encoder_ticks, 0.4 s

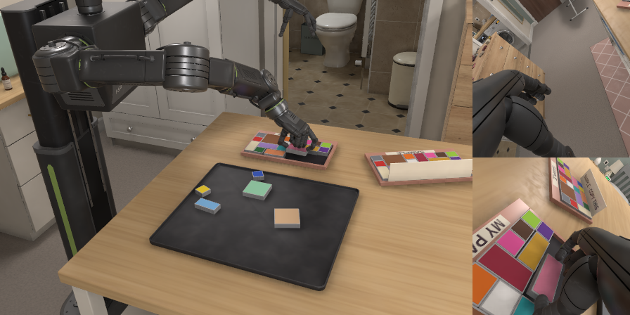R joints 96 8 -119 83 -122 64 -78, 585 9 873, 0 0 -100, 98 -19 0, 33, tips 12 9 92, 12 70 92, 6 38 53, -9 36 47, -19 35 43. L joints 124 69 -111 105 76 -72 49, 539 359 1091, 0 0 -100, -98 -20 0, 81, tips 13 10 103, 18 -89 104, 3 -90 105, -11 -90 102, -24 -88 86. Torso joints 702. Base. Camera 704 -1089 1496, -22 83 -50, 97 23 -5
3135,2140,698,2998,662,2781,1160,33,12,9,92,12,70,92,6,38,53,-9,36,47,-19,35,43,3455,2838,782,3246,2915,1230,2604,81,13,10,103,18,-89,104,3,-90,105,-11,-90,102,-24,-88,86,702,0,0,2048

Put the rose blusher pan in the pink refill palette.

3128,2132,696,2994,656,2783,1168,17,12,13,92,13,66,91,6,38,53,-9,36,47,-18,35,43,3455,2838,782,3247,2915,1230,2604,81,13,10,103,18,-89,104,3,-90,105,-11,-90,102,-24,-88,86,702,0,0,2048
